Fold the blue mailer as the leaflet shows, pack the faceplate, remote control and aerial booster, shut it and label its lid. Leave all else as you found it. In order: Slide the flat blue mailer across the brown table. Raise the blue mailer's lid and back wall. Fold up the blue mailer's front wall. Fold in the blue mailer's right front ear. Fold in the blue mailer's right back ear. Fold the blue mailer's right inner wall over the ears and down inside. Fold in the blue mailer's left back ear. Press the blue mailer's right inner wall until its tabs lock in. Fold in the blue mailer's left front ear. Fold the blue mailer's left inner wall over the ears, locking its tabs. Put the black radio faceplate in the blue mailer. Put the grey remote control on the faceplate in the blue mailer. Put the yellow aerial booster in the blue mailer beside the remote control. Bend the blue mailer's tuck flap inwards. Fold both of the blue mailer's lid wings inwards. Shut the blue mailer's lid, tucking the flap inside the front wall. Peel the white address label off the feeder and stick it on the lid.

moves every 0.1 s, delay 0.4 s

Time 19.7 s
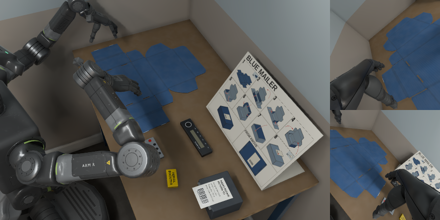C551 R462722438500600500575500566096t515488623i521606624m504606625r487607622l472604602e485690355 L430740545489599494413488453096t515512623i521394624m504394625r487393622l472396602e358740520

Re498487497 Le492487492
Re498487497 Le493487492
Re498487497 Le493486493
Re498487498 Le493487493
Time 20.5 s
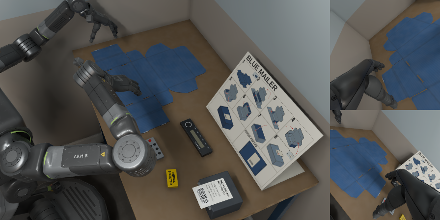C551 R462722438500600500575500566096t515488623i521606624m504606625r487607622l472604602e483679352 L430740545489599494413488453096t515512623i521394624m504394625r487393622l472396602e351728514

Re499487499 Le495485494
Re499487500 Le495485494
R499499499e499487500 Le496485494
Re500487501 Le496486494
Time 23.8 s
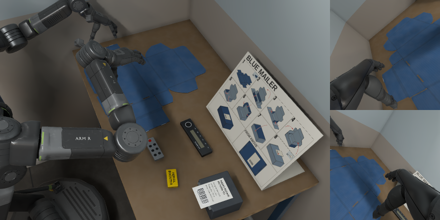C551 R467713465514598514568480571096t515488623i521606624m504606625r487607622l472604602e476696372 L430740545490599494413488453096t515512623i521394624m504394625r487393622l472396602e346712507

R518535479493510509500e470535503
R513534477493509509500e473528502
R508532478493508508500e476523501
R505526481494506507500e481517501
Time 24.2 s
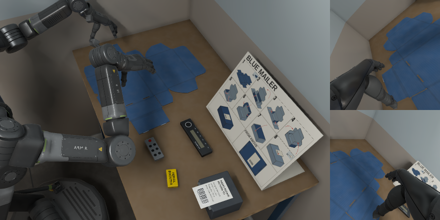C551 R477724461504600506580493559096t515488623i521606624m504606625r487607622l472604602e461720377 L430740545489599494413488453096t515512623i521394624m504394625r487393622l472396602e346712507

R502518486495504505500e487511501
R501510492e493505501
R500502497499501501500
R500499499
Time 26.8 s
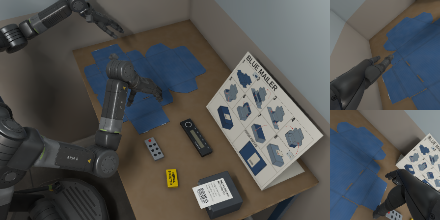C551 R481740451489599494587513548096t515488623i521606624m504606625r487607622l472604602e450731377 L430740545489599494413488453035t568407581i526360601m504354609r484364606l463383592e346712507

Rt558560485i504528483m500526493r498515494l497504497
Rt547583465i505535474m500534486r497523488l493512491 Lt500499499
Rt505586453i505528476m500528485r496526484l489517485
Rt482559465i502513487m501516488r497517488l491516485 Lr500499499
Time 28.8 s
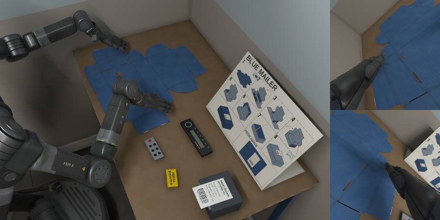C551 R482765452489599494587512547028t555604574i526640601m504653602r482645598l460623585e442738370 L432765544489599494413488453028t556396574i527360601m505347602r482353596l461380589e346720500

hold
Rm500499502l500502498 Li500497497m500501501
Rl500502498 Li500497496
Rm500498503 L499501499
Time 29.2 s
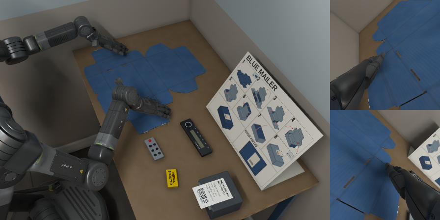C551 R482771451490599495587512548028t555604574i526640601m504654601r482645598l460622587e441739369 L431770544490599495413489453028t556396574i527359600m505346602r482353596l461380589e346722499

Ri501504495m500499501 Li501498496m500502503
R499501498i500503496 L499501498i501498496
R496501494499501502500l500499501 L500501495i501498496
R493501489499502502500i500503496m501498502 L500501490499502502500i501498495
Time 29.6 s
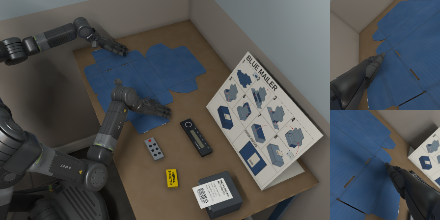C551 R482771451491599495587510547029t556604574i526641601m504655601r482645598l460624584e440740369 L431771543491599495413489453029t556396574i526357598m504345600r482353596l461380588e345722499

R488501483499503501500i501503496l500499501 L501501484499504502500
R483501478499504501500i500502497m499496505 L500501479499505502500i501497495m502502503
R480501477500505501500m499495506 L497501478499505501500i500500501m503503503
R478501477500505501500i500502497m498494506e490507481 L492501479499505501500m504503504
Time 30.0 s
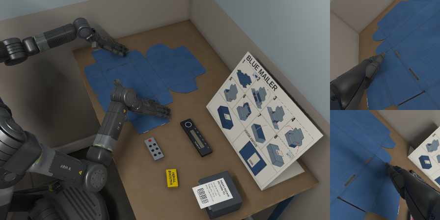C551 R481772450490599495588511547030t556604574i526641600m505656599r482645598l460624584e440740369 L431771543491599495413490452030t556396574i526357598m503345600r482353596l461379588e345722499

R474501480m498494506 L483501481i499503504m504504504
R470501482i501502496m498494506 L475501482m504505505
R467501485i501502495 L469501484m504505505
R466501485m499495506 L466501485m503506507
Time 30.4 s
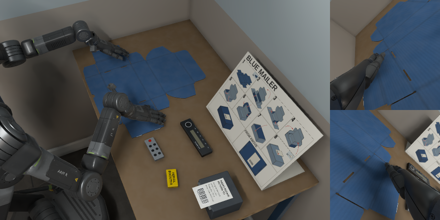C551 R474772442491600496591510541030t556604574i526642599m506655600r482645598l460623585e435744360 L431771535491599496410490458031t556396574i527355595m502344599r482353596l461379588e342725497

R465501485m500494506 L465501485m502506506
R465502485i500501500m500494507 L465501484l500498497
R466502485i500498503 L466501484m500506507
R468501486i500498503 L468501486m500507508
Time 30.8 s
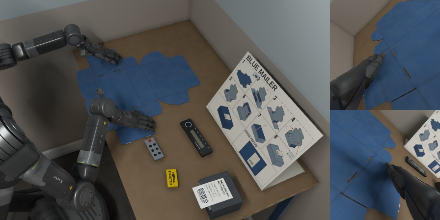C551 R462772436491600496591510540030t556604574i527643596m504654600r482645597l460623585e429746353 L420771529491599496409490459030t556396574i527356596m506344599r482353596l461379588e329728496

R474501488i500500501 L474501488m499507508l499498497
R481502491m501494507 L481501492
R490502495m501494508 L490501495m499507508
Ri500500499m501493508 Lm499507508
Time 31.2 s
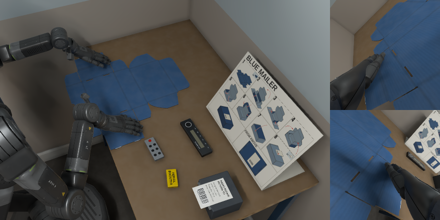C551 R450772430491600496591509540030t556604574i527643597m503655600r482645597l460623585e424748349 L409771524491599496409490459030t556396574i527357596m506345600r482353596l461379588e318729495

Ri500501498m501494507 L499502499
Ri500500499 Lm499507508
Ri500499501
R501497500 L498497501
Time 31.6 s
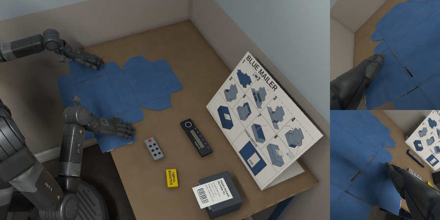C551 R444772428491600496591509540030t556604574i527644597m504655601r482645597l460623585e420749345 L403771521491599496409490460029t556396574i527357597m505346601r482353596l460380588e310728494

R504489499m501494506e509498506 L498490504m499507507
R509479499e514497508 L497481506499500502500
R514471498499499502500m500496503 L497473506499501501500m499505505
R518472496499496501500m499503497 L494475496500504499500m500496496
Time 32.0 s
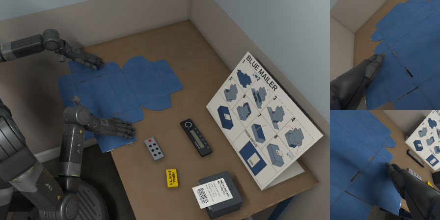C551 R444772428491600496591509540030t556604574i527643596m504655601r483645597l460623585e420749345 L403771521491600496409490460029t556396574i527357597m505346602r482353596l460380588e310728494

R518478493499491501500m499505495 L489486481501507497500m500494494
R520487491500486501500 L484497466501510496500m500494494
R521492490500482501500 L480502458500512495500m500497497
R523496490499480501500 L480505454500513495500
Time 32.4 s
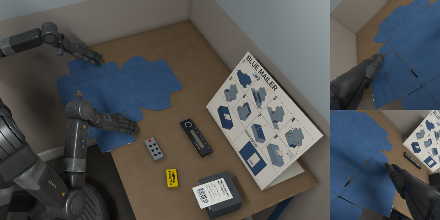C551 R449762427489599495590512542027t556604574i527643597m505649607r483645598l460623585e426747349 L401762523490599495408489462026t556396574i527357597m504353608r482353596l460380588e309724497

R525497491499479500500 L481506453500513494500
R526497492500480500500 L482507454500513494500
R527498493500480501500 L483507455500513495500m500500499
R528498494499480501500 L483507455500513495500
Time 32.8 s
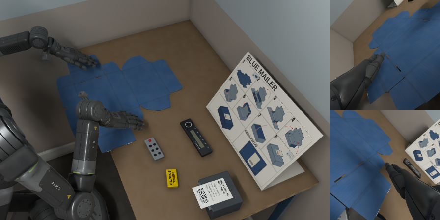C551 R458758423490599491577514562029t556604574i527643597m504653602r483645598l460623585e435743343 L394763507496600498403496477029t556396574i527357597m504346602r482353596l460380588e296723494

R529497495499480501500 L484507455500513494500
R529497496499480501500 L485507456500513494500
R530498498500480501500 L486507457501512495500
R530502500501480500500 L488509462500511496500m500500501
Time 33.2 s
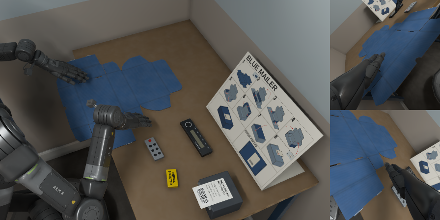C551 R469757421492599487556515581029t556604574i527643597m504653602r482645598l460623585e444737337 L388765489504600498400504495029t556396574i527357597m504347602r482353596l460380588e284719488

R530506503502480500500 L491511469500509496500
R530511507503480500500 L495514478500506497500
R530516511504480499500 L499516487
R529518513505481499500 L501518493m500500499
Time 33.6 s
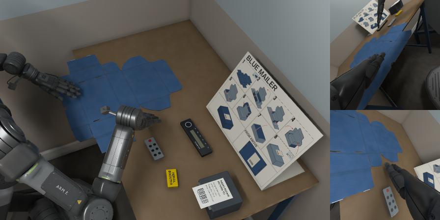C551 R480757420495599485531516594029t556604574i527643597m504653602r482645598l460623585e452730335 L382769471511599498401512512029t556396574i527357597m504346601r482353596l460380588e276717484

R527518514506482499500 L501519497
R521515513505486499500 L501518497m500500499
R513512511505490499500 L501517498m500500501
R503511515507494500500 L501513498
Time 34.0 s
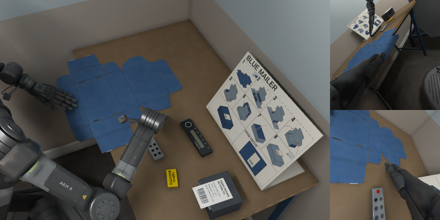C551 R493763424499599489504511599029t556604574i527643597m504653602r482645598l460623585e457727340 L381775465514599498403514517029t556396574i527357597m504347602r482353596l460379588e275719480

R494514520511497501500 L501508499m501502503
R488517528515498502500 L500504499m501501501
R486519533517498502500 Lm501502502
R487516536515498501500 Lm501501500
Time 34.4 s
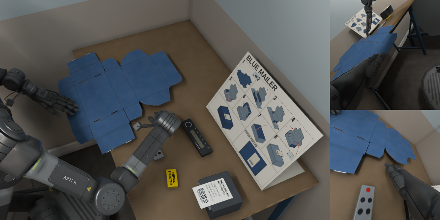C551 R499768428500600495489505599029t556604574i527643597m504653602r482645598l460623585e458727346 L382781464514599497403515517030t556396574i527357597m504345600r482353596l460379588e275721478

R489514537512498501500 Lm501502501
R491509537509498501500 Lm501503503
R491507536507498501500 Lm501503503
R492505535506499501500 L501499500
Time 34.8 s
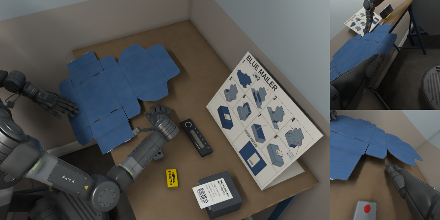C551 R494775441497599516486484598029t556604574i527643597m504653602r482645598l460623585e454732350 L382783463514599498403515517030t556396574i527357597m504345600r482353596l460379588e276722477

R493505534506499501500 L501497500m500503504
R495504525505499500500 L501490500
R497502513 L501482501m500503504
R499500504501500500500 L505478501499500500500m499500500
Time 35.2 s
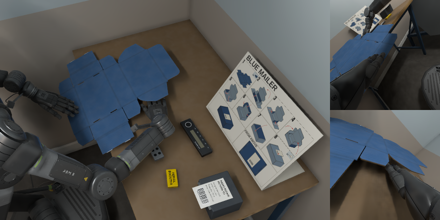C551 R490779456495596527483472595029t556604574i527643597m504653602r482645598l460623585e450735361 L382783463514599498403515517029t556396574i527357597m505346600r482353596l460379588e276722477

R500499501 L510478502497500499500m499498498
L520484505493500498500
L530491508488500497500
L538497509485499496500
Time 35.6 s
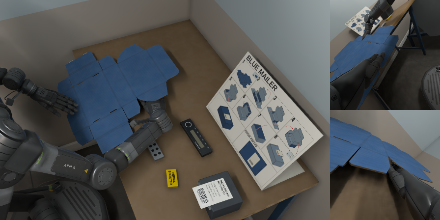C551 R487780465494595532483467593029t556604574i527643597m504653602r482645598l460623585e449734369 L382778464514599497403514517028t556396574i527357597m505349604r482353596l460379588e276721478

L542499509483498496500
L541501509484498495500
L537502508486499495500
L527507506489499497500
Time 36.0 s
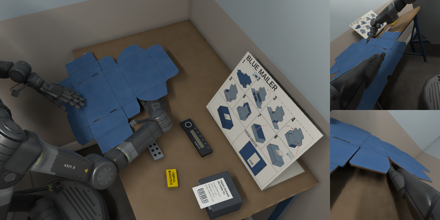C551 R487780465494594532483467593029t556604574i527643597m504653602r482645598l460623585e449734370 L391773466517597486403519515029t556396574i527357597m504347602r482353596l460379588e281722483

L517512503493499498500
R500496500 L508518501
R499492501 L503522500l498499498
R500490502 L501522499l497500499
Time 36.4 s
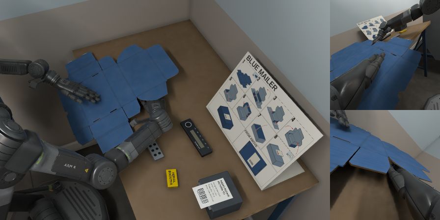C551 R488780465494594532483467593029t556604574i527643597m504653602r482645598l460623585e449734370 L407773469524591466404528508029t556396574i527357597m504347602r482353596l460379588e295728487

R500491502 L500521499r500502502
L499518498r499502503l496505504
Lm500501501r498503504l495505505
R501498500 Lr498504504l494506505
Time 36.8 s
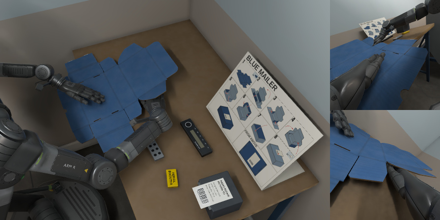C551 R487779466494594532482467593029t556604574i527643597m504653602r482645598l460623585e449734370 L411779470528589464406532506029t556396574i527357597m504347602r483352594l465374582e299731486

Lr498505505l491507506
Lm500502502l493507506
Lr498506506l493508508
R502498502500499500500t500501499 Lm500503503r499506507l492511510
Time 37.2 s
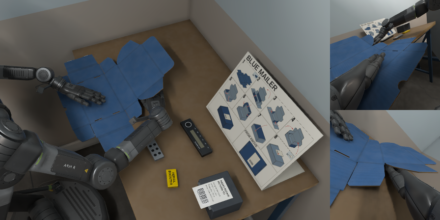C551 R487777466494594532483467593030t556604575i527643597m504653602r482645598l460623585e449734370 L412781470531589466406535506030t556396574i527357597m504346601r483351593l465373580e299733484

R504496508500495500500 Lr499507508l492509509
R504491512500491501500 Lm501503504r499507509l491509510
R500484512501489501500t501500499 Lm501503504l490509510
R493478507501490500500t501500498 Lr500507509l490510510
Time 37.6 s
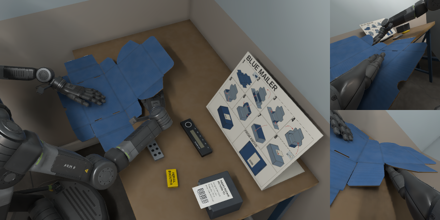C551 R487777466494595532483467593030t555604575i527643597m504653602r482645598l460623585e449734370 L412781470531589465407535506030t556396574i527357597m504346600r482351592l463373578e300733484

R486476500501491500500 Lm501502503r501508509l490512511
R481477495501493501500 Lr501509510l490512511
R477481491500495501500t500501499 Lr502510511l490513511
R474486489500496500500t502501499 Lm500501501l490513512
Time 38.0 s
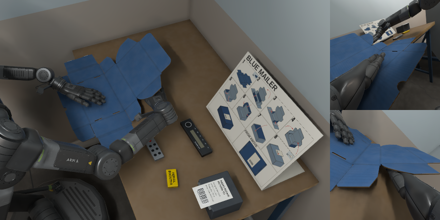C551 R487772470490594532470466589029t555604575i527643597m504653602r482645598l460623585e453729376 L412781470531589466407536507029t556396574i527357597m504347602r481352594l461374580e299733484

R472490486499498500500t502501499 Lm500500499r503510511
R471495485498501500500t505499499 Lm500499498r503510511l491513512
R471499483497503500500t504499499 Lm500499499r503510511l490512510
R471504482496504499500 Lm500499499
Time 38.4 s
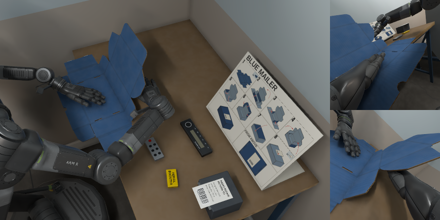C551 R478764467487594532463466586028t552605574i527643597m504653602r482645598l460623585e452732370 L412780470532589466407536507029t556396574i527357597m505348604r481354596l460375582e299733484

R473510482495505498500t505498499 Lr503510510
R474514482495506498500t507497500 Lr504509509
R476518483493506498500t507497501 Ll491512510
R480519485492505498500t504498502 Lr503510510
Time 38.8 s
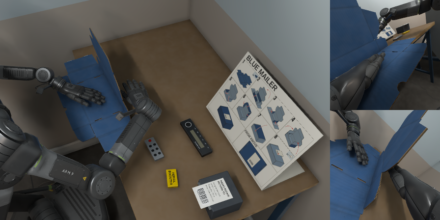C551 R468762460488595530465468588027t552606573i527643597m504653602r482645598l460623585e448736362 L412780470532589467407536507029t556396574i527357597m505347602r481354597l460375583e299733484

R486516489493504498500t504497502
R492512493496503498500t504497502 Ll491513511
R496508497497500498500t506496503
R504502503497498498500
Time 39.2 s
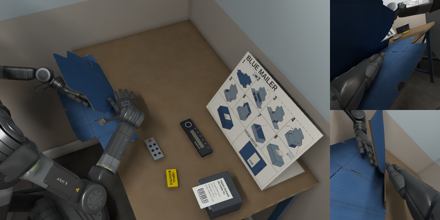C551 R456769452493598521473478594028t555605573i527643597m504653602r482645598l460623585e441741350 L412780470532589467407536507029t556396574i527357597m505347602r483355597l459376583e300733484

R517490511498494498500t509494506 Ll491514512
R528480518498491498500t509494504
R538476523499489498500t505495504 Ll491515512
R542480526500490499500t504496503 Lr502509509l491514511
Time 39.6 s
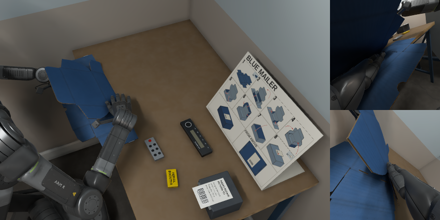C551 R454770450494598519476480595026t552607571i527643597m504653602r482645598l460623585e439741348 L412780470532589467407536507029t556396574i527357597m505347602r483355598l459376583e300733484

R544490527500491500500t503497502 Ll491514511
R541497522 L495513499l491515512
R533499509498501499500t497501500 L495507499r502509508
R523497492496507498500t494504497 L495500500r502508508
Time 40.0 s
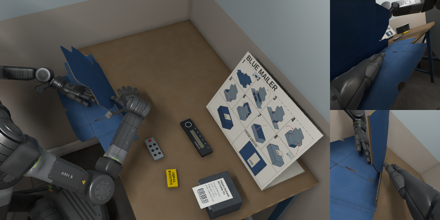C551 R468762458493598517463482591033t561600576i527643597m504653602r482645598l460623585e451734362 L412780470532589467407537507029t556396574i527357597m505347602r483356598l459376584e300733484

R513491475493513498500t494505497 L494491500r501507506
R506486464492517498500e500505466 L492484500497498507500l492513509
R501483460491518497500e498505464 L487480500502493504500r500505504l495512508
R499482461490517497500 L483478498506489501500r498493494l499505503
